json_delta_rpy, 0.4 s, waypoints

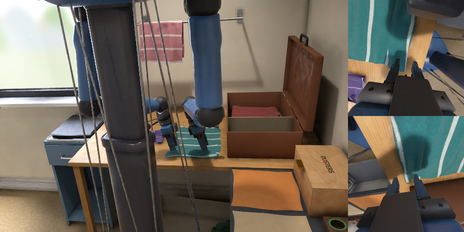R 320 -131 825, 6 -26 -96, 98 21 1, 41. L 287 18 824, 5 -19 -98, -98 -21 -1, 34. Base. Camera -895 -507 1516, 85 37 -38, 37 -93 -8

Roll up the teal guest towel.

{"right": {"position": {"x": 4.5, "y": 3.1, "z": -22.6}, "rotation": {"roll": 0.1, "pitch": 0.4, "yaw": 0.5}, "grip": 0.47}, "left": {"position": {"x": 5.7, "y": 2.7, "z": -22.3}, "rotation": {"roll": 0.1, "pitch": 0.4, "yaw": 0.0}, "grip": 0.47}, "base": {"forward": -0.3, "left": 0.0, "turn_left": 0.0}}
